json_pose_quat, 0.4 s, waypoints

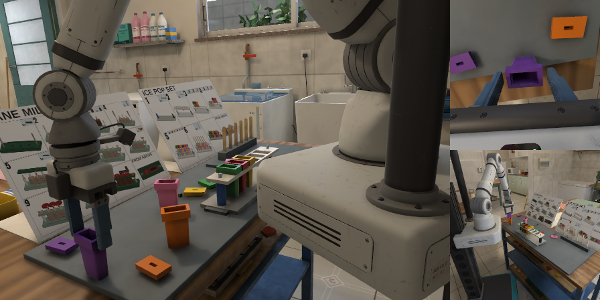R 253 461 908, 0 0 -100, -92 -38 0, 66. Base. Camera -287 516 1171, 83 -49 -26, -52 -86 -5
{"arm": {"position": [0.253, 0.461, 0.908], "rotation": [0.001, -0.832, 0.555, 0.002], "gripper": 0.066}, "base": [0.000, 0.000, 0.000]}

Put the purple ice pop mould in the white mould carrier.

{"arm": {"rotation": [0.001, -0.832, 0.554, 0.002], "gripper": 0.042}}
